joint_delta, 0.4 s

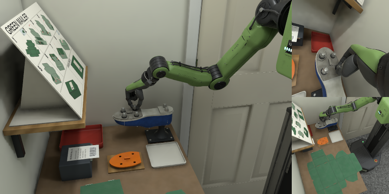R joints 13 27 101 -88 47, 520 -378 937, 1 0 -100, 68 -73 0, 5, tips 15 32 124, 16 59 125, 6 44 72, -10 40 63. Torso joints 794. Base. Camera 775 568 1494, -27 -84 -46, -95 31 0

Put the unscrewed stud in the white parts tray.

R503502504493499495t501511497i501489496m500500495r500500495 B500500500
